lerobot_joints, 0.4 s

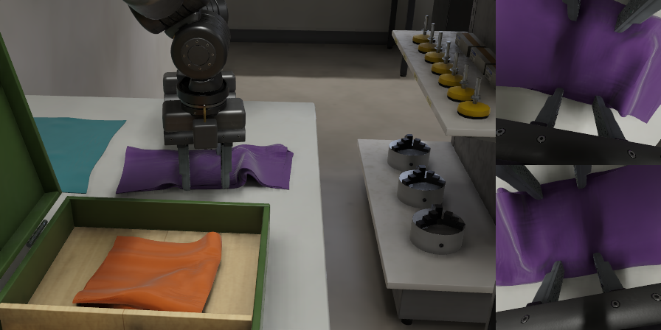R joints 57 6 -102 72 -59 -20 35, 421 -29 16, -6 13 -99, 90 43 0, 46. L joints 58 12 -113 90 -54 -32 99, 373 70 14, 4 -9 -100, -90 -43 0, 46. Torso joints 944. Base. Camera 51 802 432, 30 -85 -44, -94 -33 0
{"right_j1.pos": 56.7, "right_j2.pos": 6.4, "right_j3.pos": -102.1, "right_j4.pos": 72.3, "right_j5.pos": -58.7, "right_j6.pos": -20.2, "right_j7.pos": 35.4, "right_grip.pos": 42, "left_j1.pos": 58.5, "left_j2.pos": 11.7, "left_j3.pos": -112.6, "left_j4.pos": 90.0, "left_j5.pos": -53.8, "left_j6.pos": -31.7, "left_j7.pos": 98.6, "left_grip.pos": 42, "t1.pos": 943.9, "forward.pos": 0.0, "left.pos": 0.0, "turn_left.pos": 0.0}

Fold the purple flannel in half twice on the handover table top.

{"right_j1.pos": 57.9, "right_j2.pos": 7.2, "right_j3.pos": -101.2, "right_j4.pos": 74.9, "right_j5.pos": -61.0, "right_j6.pos": -20.6, "right_j7.pos": 37.3, "right_grip.pos": 42, "left_j1.pos": 58.2, "left_j2.pos": 11.6, "left_j3.pos": -112.8, "left_j4.pos": 89.4, "left_j5.pos": -53.5, "left_j6.pos": -31.6, "left_j7.pos": 98.3, "left_grip.pos": 42, "t1.pos": 943.7, "forward.pos": 0.0, "left.pos": 0.0, "turn_left.pos": 0.0}
